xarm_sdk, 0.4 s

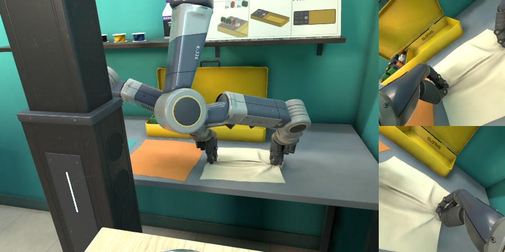R 246 -406 14, 1 7 -100, 100 1 1, 0, tips 14 47 121, 24 50 123, 1 53 123, -10 43 56, -22 42 51. L 236 -203 14, 3 -7 -100, -100 -1 -2, 0, tips 15 -36 123, 24 -45 124, 6 -42 121, -9 -41 57, -22 -41 52. Base. Camera -551 -370 480, 88 27 -39, 26 -96 -6
right.set_servo_cartesian([245.6, -406.0, 13.6, 179.1, -3.9, 90.6])
right.set_gripper_position(0)
right.move_thumb(14.5, 47.1, 120.5)
right.move_index(23.7, 50.3, 122.9)
right.move_middle(1.0, 53.2, 123.1)
right.move_ring(-9.7, 42.8, 55.7)
right.move_little(-21.9, 41.9, 51.0)
left.set_servo_cartesian([235.5, -203.1, 14.1, -178.6, -4.0, -89.8])
left.set_gripper_position(0)
left.move_thumb(15.4, -36.2, 122.7)
left.move_index(23.9, -45.4, 124.1)
left.move_middle(5.6, -42.1, 120.7)
left.move_ring(-9.5, -40.6, 57.3)
left.move_little(-21.6, -41.1, 52.0)
base.move(0.0, 0.0, 0.0)

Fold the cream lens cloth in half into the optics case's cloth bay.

right.set_servo_cartesian([245.5, -405.5, 12.7, 179.3, -4.0, 90.6])
right.move_thumb(19.6, 71.9, 105.9)
right.move_index(20.0, 39.2, 116.9)
right.move_middle(5.2, 39.9, 115.7)
right.move_ring(-9.9, 42.2, 55.9)
right.move_little(-21.2, 41.1, 51.7)
left.set_servo_cartesian([235.2, -202.2, 13.0, -178.6, -3.8, -89.8])
left.move_thumb(19.4, -69.3, 106.7)
left.move_index(17.2, -29.9, 115.7)
left.move_middle(4.6, -32.4, 115.5)
left.move_ring(-9.9, -42.6, 55.8)
left.move_little(-21.4, -41.5, 51.0)
base.move(0.1, 0.1, 0.0)
